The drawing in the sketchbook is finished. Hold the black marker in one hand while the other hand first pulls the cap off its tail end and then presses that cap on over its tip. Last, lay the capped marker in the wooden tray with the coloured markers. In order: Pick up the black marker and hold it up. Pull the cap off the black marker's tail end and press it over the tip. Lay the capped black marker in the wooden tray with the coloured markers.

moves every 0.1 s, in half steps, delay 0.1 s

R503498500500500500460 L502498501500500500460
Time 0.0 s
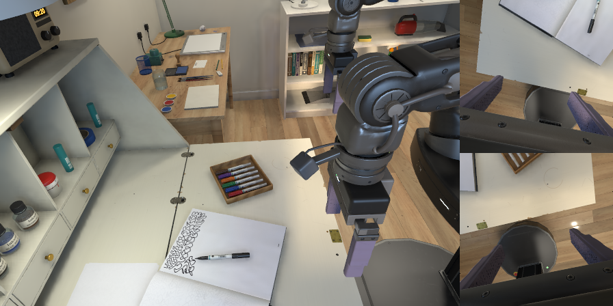C538 R569615448500600500502500600110e652529451 L542612328500600500502500600110e626537335

R495502494500500503460 L502496501502500501460
R483508483499500504460 L502496504502498504460
R463516463499500509500 L502492507504496505500
R440526444501498516460 L502486511505494506500
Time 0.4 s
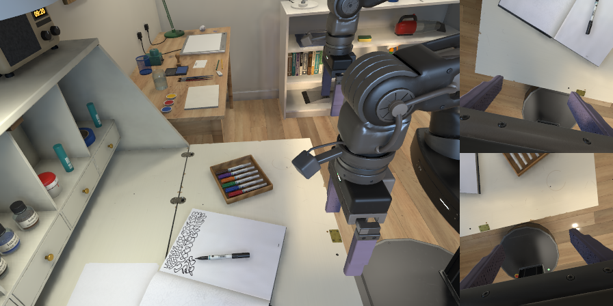C538 R566616445498600500502500600104e651530449 L542611329498600501501499600107e627537334

R428536432500498520460 L502486514509494509460
R426538428497498520460 L502486514509494509460
R428540430497498520464 L504484515510492507460
R429542431499500522500 L502484514510492507461
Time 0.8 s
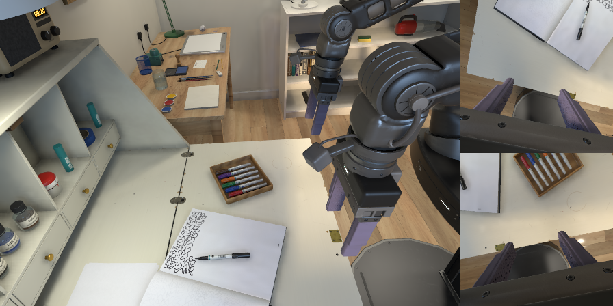C538 R550624430485599500500500600068e642532437 L542608332492599507496493600071e631536332

R430544429499500522500 L502484514509494509500
R430546429499498522500e462530440 L504484515509494509500
R430548429497498520500e461534442 L501484516509494509500
R432548430497498520500 L502484514510492507500
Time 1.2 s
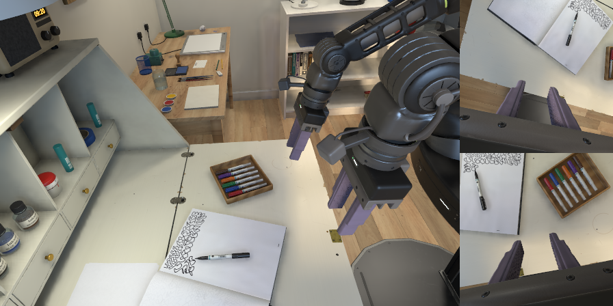C538 R534635414471596500500500600045e633537424 L542605335485598513491486599036e636535330

R432550433499498522500 L501484516510492507500
R434550434499498522500 L504482515509494509500
R434550434499498522500 L504484515509494509500
R433552436499498522500 L502484514510494507500
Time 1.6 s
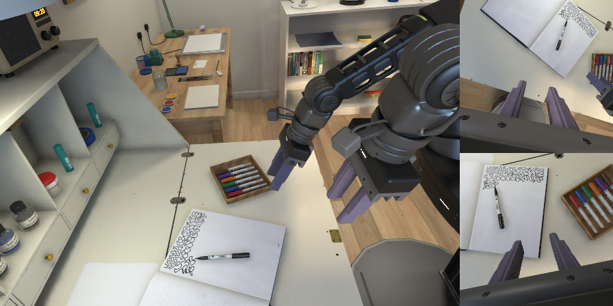C538 R519647399458591499499500600045e624547413 L542602338478596519487478597036e641534327

R432556438499498522500 L501484516510494507500
R434556437499498522500 L503482517511494508500
R434556442500498520500 L504482515511492508500
R433558443500498520500 L504484515510494507500
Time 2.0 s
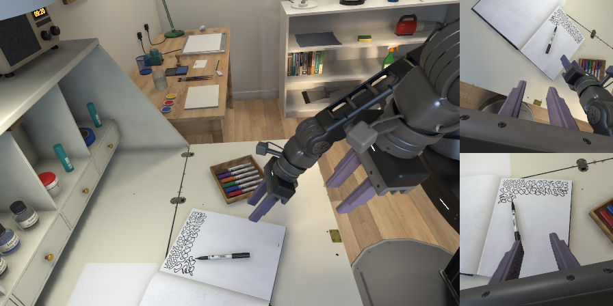C538 R504660385445584499498500600045e616562402 L542599341471592525484469594036e645534324

R434560452499498519500 L503484517510494507500
R438560460499498514500 L501484516510494507500
R450548471499498509500 L503486512506496505500
R469532485 L504492508505498504500
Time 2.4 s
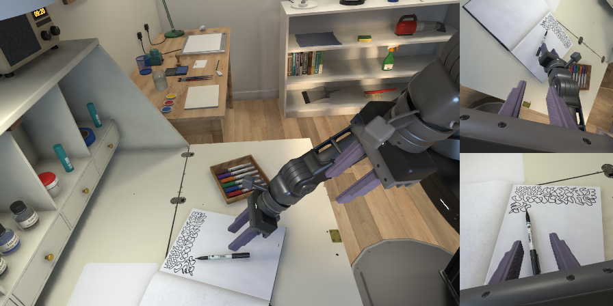C538 R490674375437578499497499600045e608582395 L542595343465589530481462590036e650534322

R484514495 L502494507
R494502498
L502498501
hold
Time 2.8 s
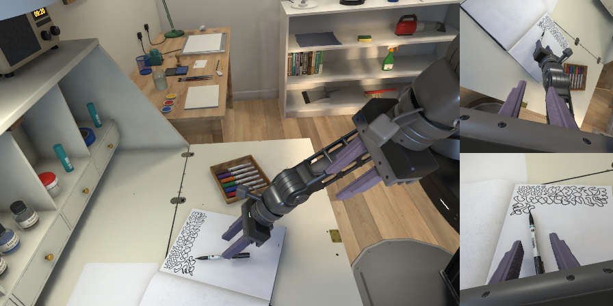C538 R487678373436577498497500600045e604590396 L542595344464588532481460590036e651534321

hold
hold
L503498502
R503494502 L505496504
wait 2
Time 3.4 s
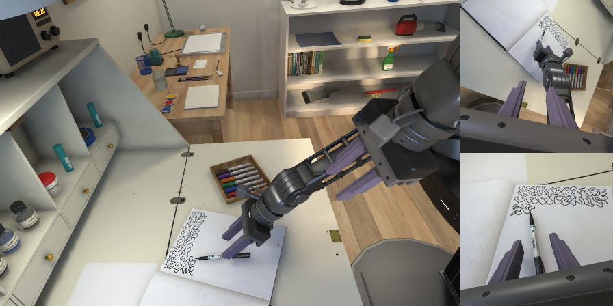C538 R487677374436577498497500600045e605589396 L542595344464588532481460590036e651535321

hold
R500500503500500500488
R499502502
R497506500499502502500
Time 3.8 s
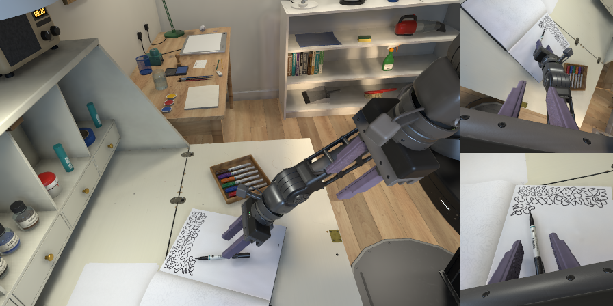C538 R486677374436577498497500600045e605590396 L542595344464588532481460590036e651535321

R496506499
R496506499
R497508498500500500491 L502498504
R498508499
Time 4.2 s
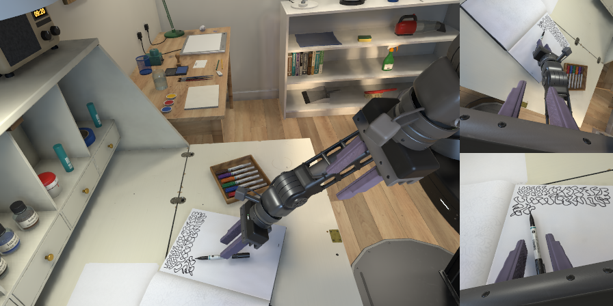C538 R485679373436576498497500600029e604592396 L542595344464588532481460590036e651535321

R497508500
R497508500500502500500
R497508500
R497506500
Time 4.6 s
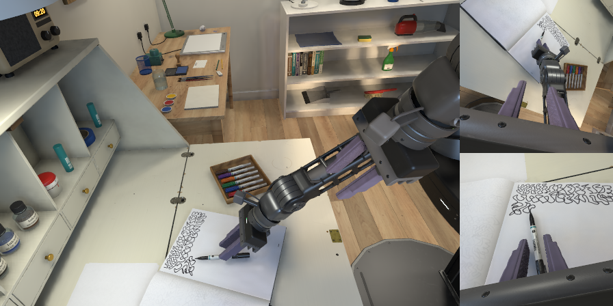C538 R484682372436577499498500600026e603597396 L542595344464588532481460590036e651535321

R497508500
R494506501
R494506501
R496506502
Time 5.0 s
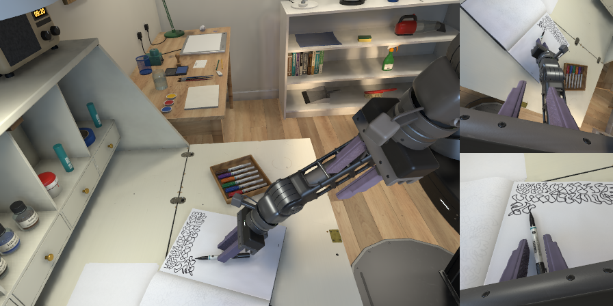C538 R483683372436577499498500600026e602599397 L542595344464588532481460590036e651535321

R498508503
R497506500
R499508502
R499508502
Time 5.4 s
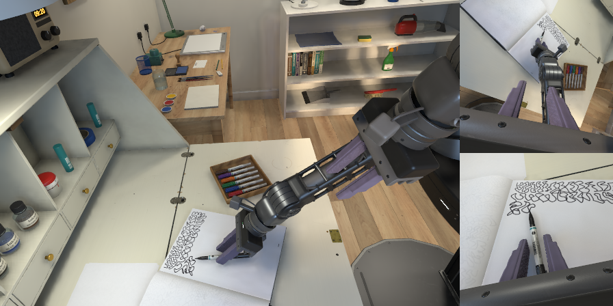C538 R482686372436577499499500600026e600602398 L542595344464588532481460590036e651535321

R502498501
R503498502
hold
hold
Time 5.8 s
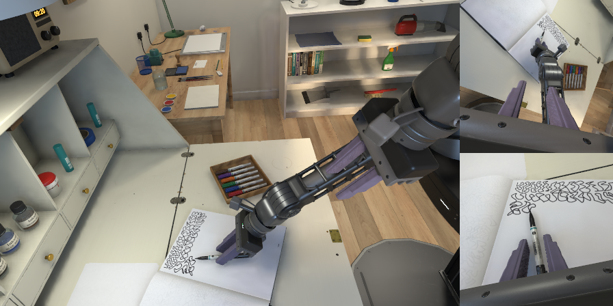C538 R482686372436577499498500600026e600602398 L542595344464588532481460590036e651535321

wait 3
R502498501500500500490
R502498501500500500490
R503498502500500500490
hold
R502496501500500500490
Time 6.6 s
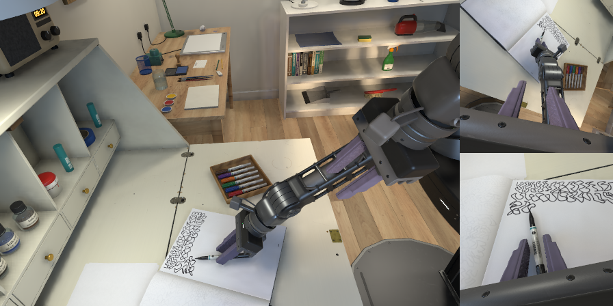C538 R482686372436577499498500600020e600602398 L542595344464588532481460590036e651535321

R502498501500500500492
R500498503499500502484
hold
R502498501500500500500
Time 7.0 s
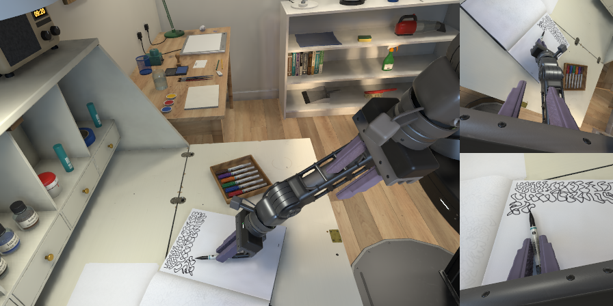C538 R482686372435576499498500600011e600602398 L542595344464588532481460590036e651535321

hold
hold
hold
R503482502 L498502516
R506464509494504498500 L493508537
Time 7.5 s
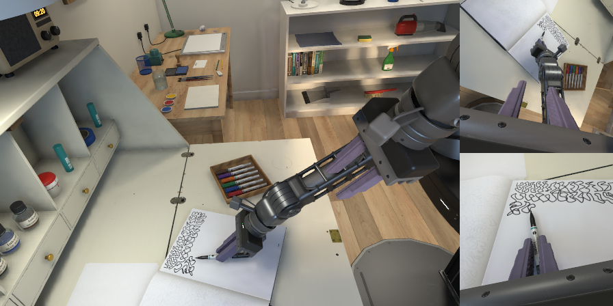C538 R482685372436577499498500600010e601601398 L542595345464588532481460590036e651534321

R513442527478514489500 L487514565
R524428545465524480500 L481516590
R534428559460528473500 L478518601
R538436567458530472500 L478516601
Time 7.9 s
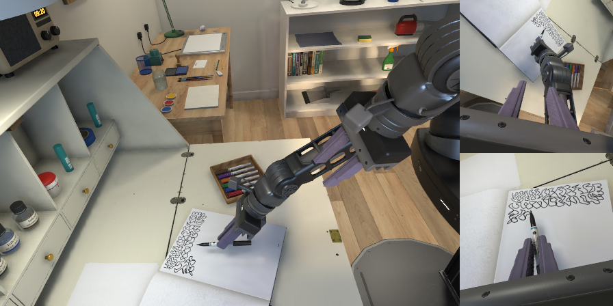C538 R485672379443582492512518598010e600581405 L538598360464588531481460590036e645533326

R540444574460532470500 L480516599
R541448577462532467500 L480516599
R541452580463532466500 L480516599
R541454582465534467500 L478516598
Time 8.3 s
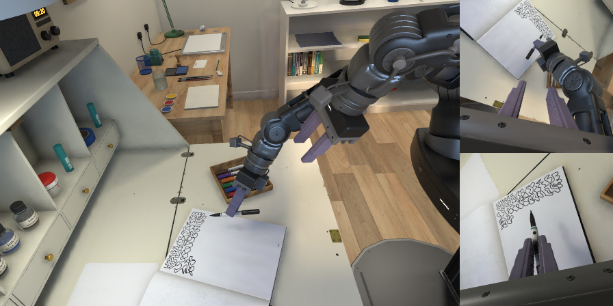C538 R492662393456588480537538585010e599568418 L533602379465588531481461590036e638533333

R541454582467534464500 L480516599
R541454582468534462500e495484558 L478520598
R541454582471534462500 L476524597
R541454580474534461500 L475528591
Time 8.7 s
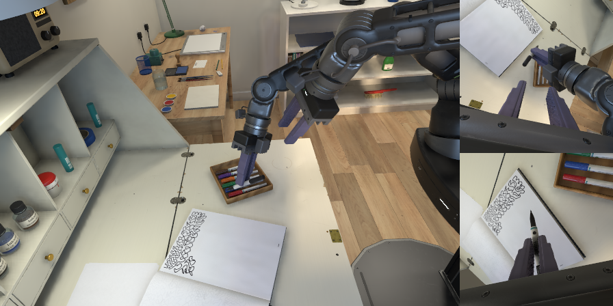C538 R502651413475590465570542557010e598560436 L527607404465588531481460590037e626535348

R539440568474532461500 L477550579498498499500
R539420556476528462500 L476578564
R503498500500500500500 L503498500500500500500
R488500476505490514500 L513506472495500496500
